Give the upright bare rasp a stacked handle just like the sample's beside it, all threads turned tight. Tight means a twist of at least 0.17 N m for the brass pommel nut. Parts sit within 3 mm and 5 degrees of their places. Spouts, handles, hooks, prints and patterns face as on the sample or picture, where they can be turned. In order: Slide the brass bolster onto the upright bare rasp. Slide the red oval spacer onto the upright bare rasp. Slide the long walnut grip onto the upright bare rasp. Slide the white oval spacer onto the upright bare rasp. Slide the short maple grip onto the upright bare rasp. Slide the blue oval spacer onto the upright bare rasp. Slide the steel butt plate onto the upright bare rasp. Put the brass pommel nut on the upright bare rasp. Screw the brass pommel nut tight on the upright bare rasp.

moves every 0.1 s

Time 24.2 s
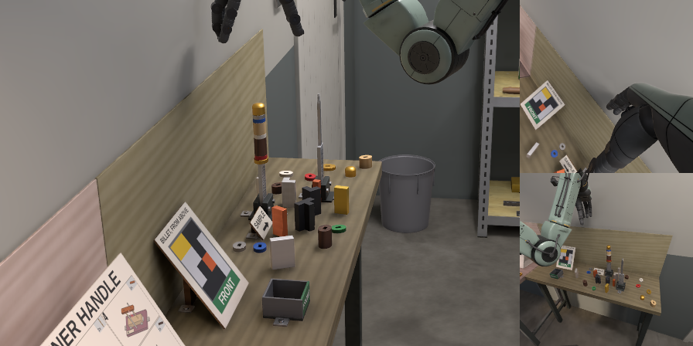C521 R497583641500600500401500487115t519487648i527625649m505626650r484626645e573591620

hold
R500502500
R500508500e500508500
R500515500e499516500
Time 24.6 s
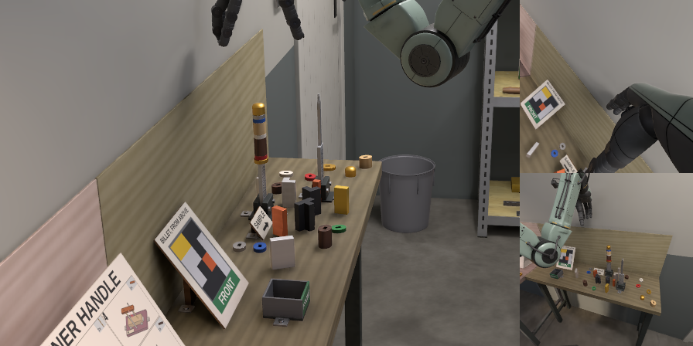C521 R497584641500600500401500487115t519487648i527625649m505626650r484626645e573593620

R500521500e500521500
R500525500e503523498
R500525499e503522498
R500521499e501520499
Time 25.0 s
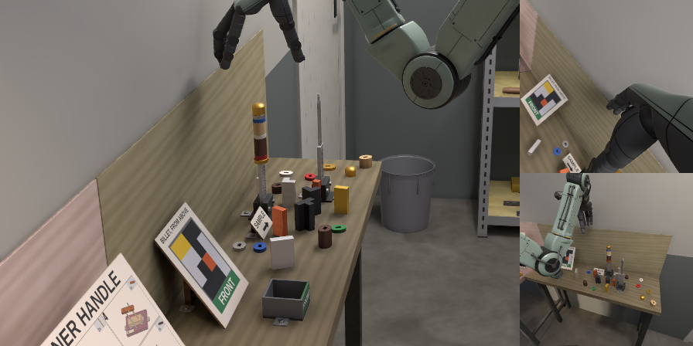C521 R497596641500600500401500487115t519487648i527625649m505626650r484626645e574602620

R500518500e500519500
R500518500e500519500
R500518500e499519501
R500520500e500520500
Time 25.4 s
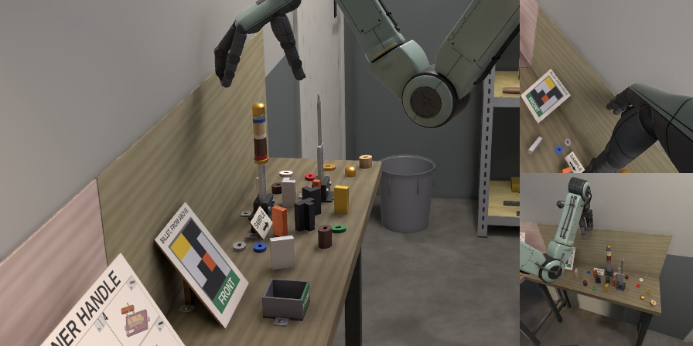C521 R497605641500600500401500487115t519487648i527625649m505626650r484626645e574611620

R500519500e499519500
R500518500e499519501
R500515500e497518502
R500509500e496513502
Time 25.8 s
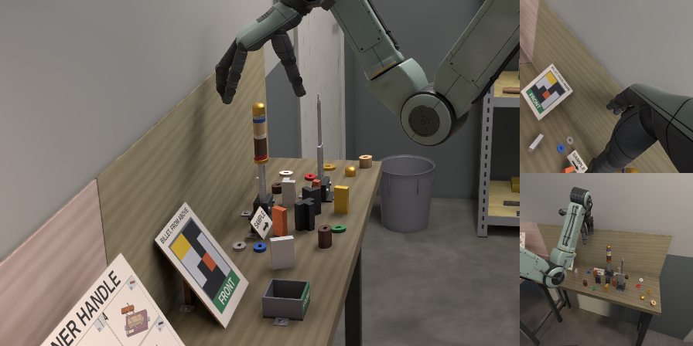C521 R497612641500600500401500487115t519487648i527625649m505626650r484626645e573620620

hold
hold
hold
hold
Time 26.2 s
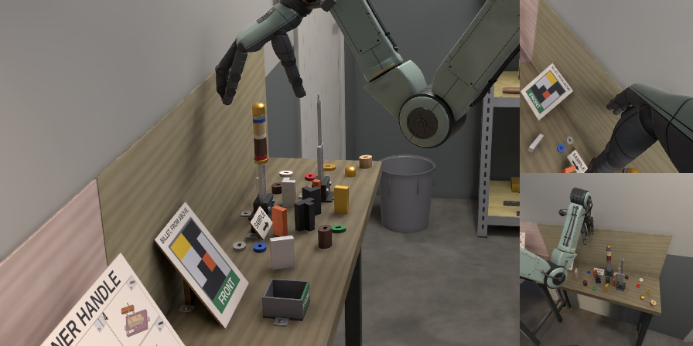C521 R497612641500600500401500487115t519487648i527625649m505626650r484626645e572621620

hold
Rm500499500
Ri498500500m500486501r500492501
Ri495500500m501449484r500462497
Ri493500499m502433456r502429468
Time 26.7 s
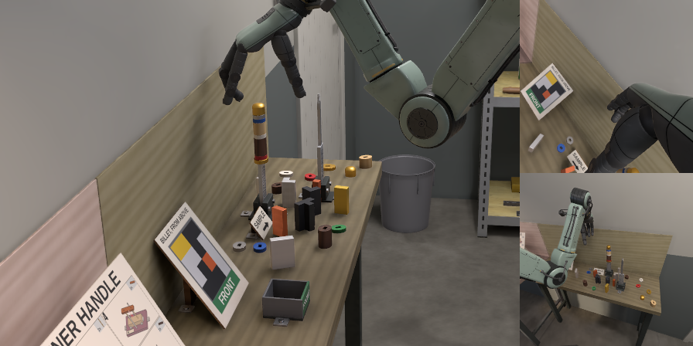C521 R497612641500600500401500487099t519487648i524625649m506585641r483596644e573621620

Rm502451448r502439444
Rm502481464r504470443
Rr501494468
Rm500499493
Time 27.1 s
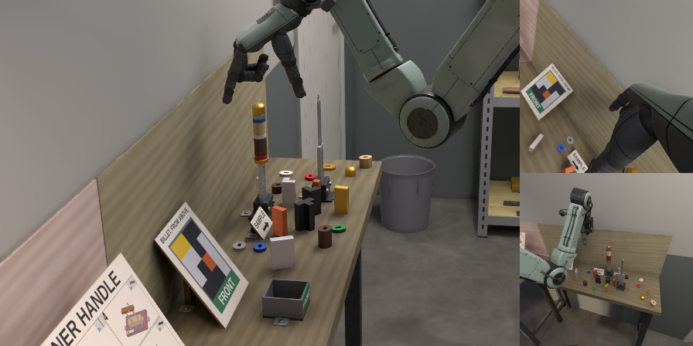C521 R497612641500600500401500487082t520487648i520625648m508552594r486549582e573621620

Rm500500495
R500500501t500501501i500492502m500500496r500500499
R503502507500503501500t500504501i500489502
R507504515499507503500t500508501i500488501
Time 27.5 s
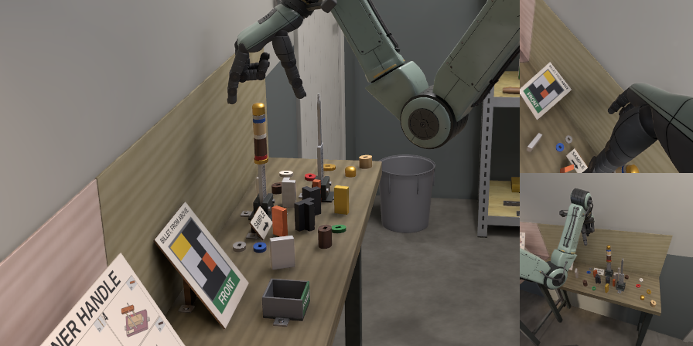C521 R497613642500600500401500489077t520488648i520618650m508552590r486549580e573621621

R512507525498511504500t500510501i500489500
R516508534499514505500t500510501i500490500
R519508539499516504500t500507500i500490497
R521508540498517503500t500504498i500490491
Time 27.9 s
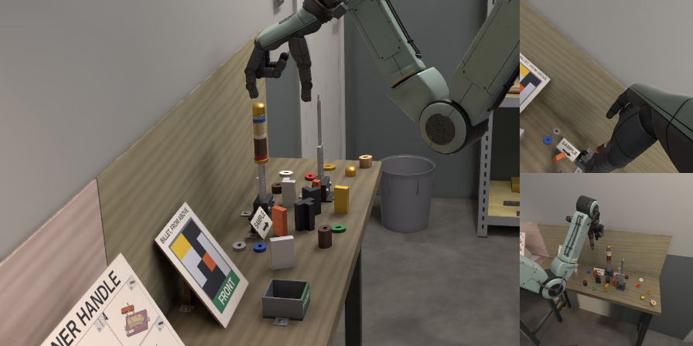C521 R505616658492600498401492512055t520502650i520600648m508552590r486549580e582625622

R521507540497518502500t500503498i501490486
R522507540497518500500t500506499i502491484
R523506539497517500500t500508500i502492490
R522507537496517500500t500509495i501496496
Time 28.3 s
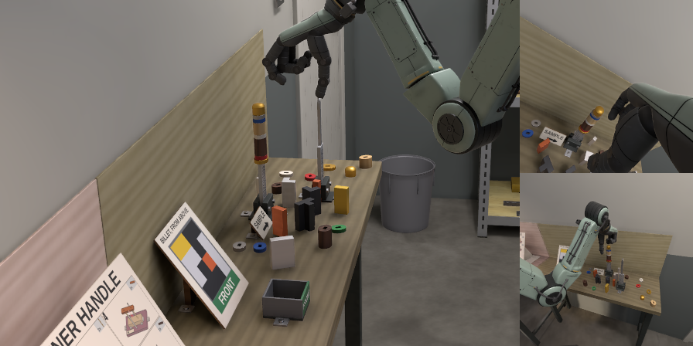C521 R514619673490599495407492535044t520508648i522589631m508552590r486549580e589626625

R521508536496518500500t500511487i500497499
R520510535496518500500t502511482
R519512533496517500500t502510486i500499500
R517514531497517501500t499502501i500497500
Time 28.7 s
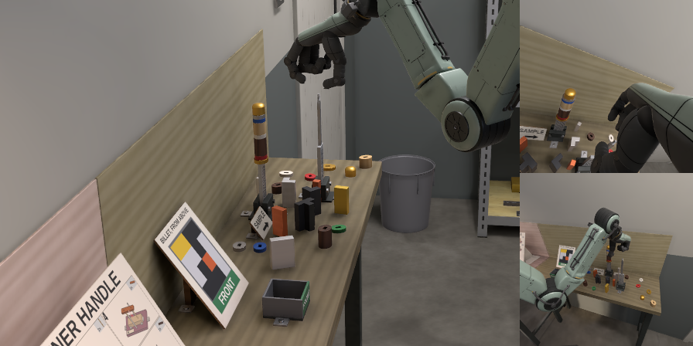C521 R523623688487599491420495560027t522523631i522586630m508552590r486549580e594627628

R515516530497518501500t499506504i501491498m500500497r500500497
R514518529496518501500t500500497i500501500m500501500r500500499
R512521528497517502500t502501494m500500501r500500501
R510523527498517503500t501500495
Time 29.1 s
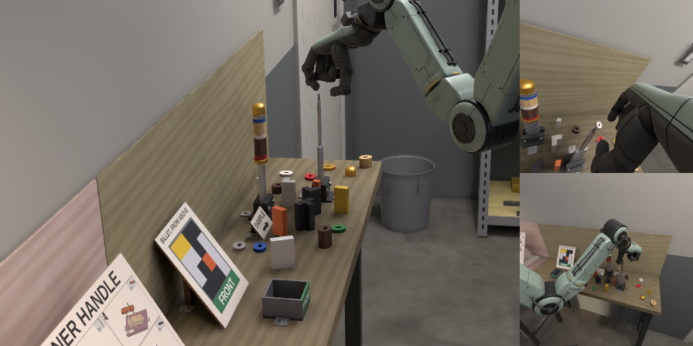C521 R530633703481598489441498581025t522525630i522585630m508553589r486548579e597628627

R507524526498518503500t500499500i500499500
R506526525498518503500t500501499i500501500
R504528524498518503500i500501500
R503529524498518504500i500501500
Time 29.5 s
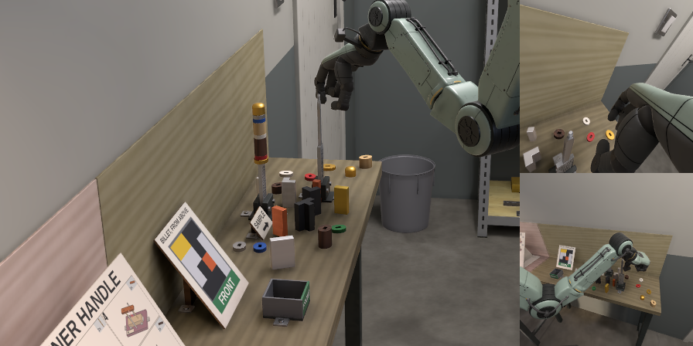C521 R533644714473596490466500594024t522526628i522586630m508552590r486549580e600629626

R501530523499517504500
R500531523500517504500
R499532522500518504500
R498533522500518504500
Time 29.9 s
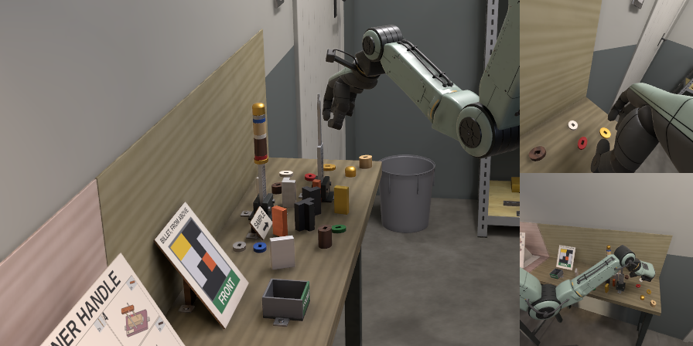C521 R533658725465594497492501600024t522526628i522586630m508552590r486549580e600629625

R497533521500518504500
R496534521501517504500
R496532519502515504500
R497529515501513504500
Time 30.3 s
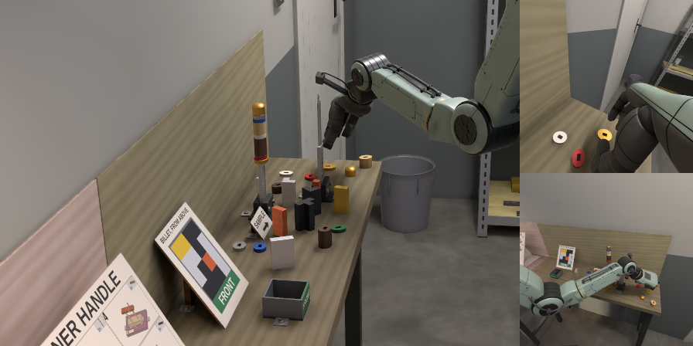C521 R532672735460591506516501599024t522526628i522586630m508552590r486549580e598628626

R497524510501510502500
R497518506501506501500
R498509503501503501500
hold
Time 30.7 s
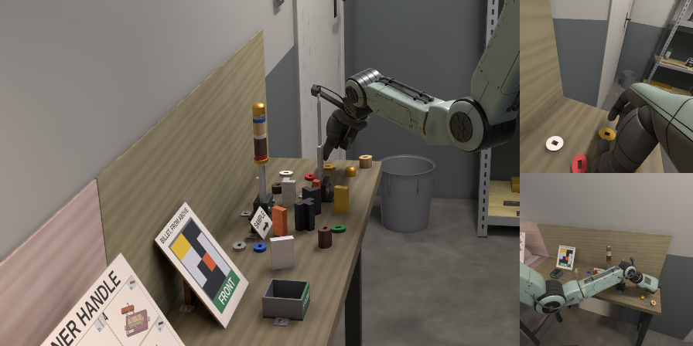C521 R531679738459591510524500597024t522526628i522586630m508552590r486549580e596627628

hold
R501502506
R502505512
R502508511
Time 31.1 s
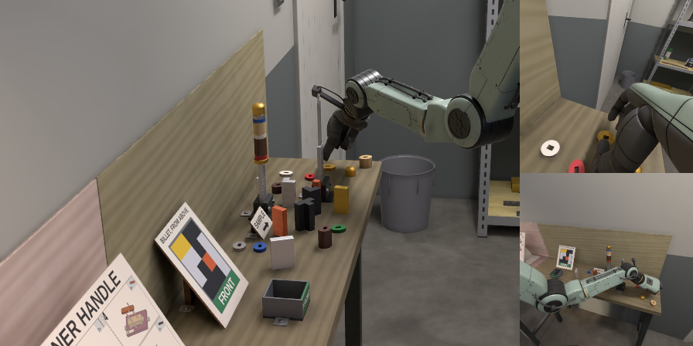C521 R532680741459591510524500597024t522526628i522586630m508552590r486549580e596626630

R501511507
R501517503
R501523501
R500519500
